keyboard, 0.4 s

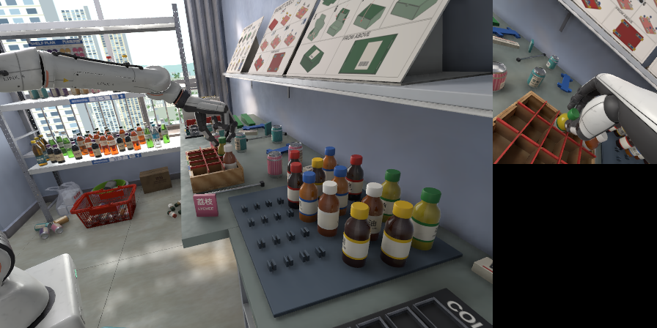R -113 253 855, 21 97 8, 91 -22 36, 24, tips 21 41 177, 34 86 178, 9 88 178, -14 61 80, -31 59 72. Base. Camera 1219, -3 39 92, 100 8 0

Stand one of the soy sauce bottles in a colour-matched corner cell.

> d5 r31 s7 z17 thumb 0 -6 0 index 0 11 0 middle 0 8 0 ring 1 -2 8 little 0 -3 8
